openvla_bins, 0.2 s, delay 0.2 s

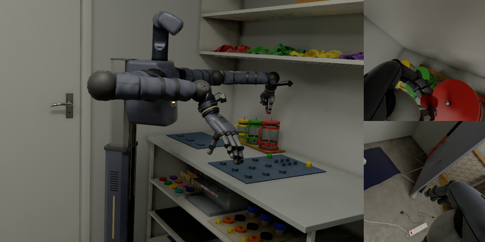R 136 110 1211, -6 98 19, 74 17 -65, 96, tips 15 -12 123, 21 106 124, 4 106 125, -13 107 122, -28 104 102. L 510 -62 2226, -5 98 18, -4 18 -98, 19, tips 16 -27 124, 24 -60 126, 6 -61 125, -10 -43 56, -22 -42 51. Base. Camera 565, 5 -98 -19

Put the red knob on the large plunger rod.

128 128 128 128 128 128 255 128 128 128 128 128 128 128 128 128 128 128 128 128 128 128 129 129 127 130 128 127 10 128 127 128 128 128 128 128 128 128 128 128 128 128 128 128 128 128 128
